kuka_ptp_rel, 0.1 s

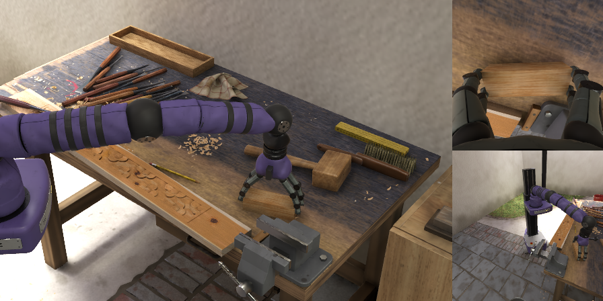R joints 5 78 41 37 138 -74 -137, 743 74 35, 0 0 -100, 91 -41 0, 126, tips 18 -79 143, 18 75 145, -18 75 145, -18 -78 144. Torso joints 513. Camera 488 -1340 1204, 8 81 -58, 100 -9 1

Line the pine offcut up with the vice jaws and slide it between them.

PTP_REL {A1 0.08, A2 -0.52, A3 0.19, A4 0.26, A5 0.00, A6 -0.34, A7 -0.03}
GRIP(122.1)
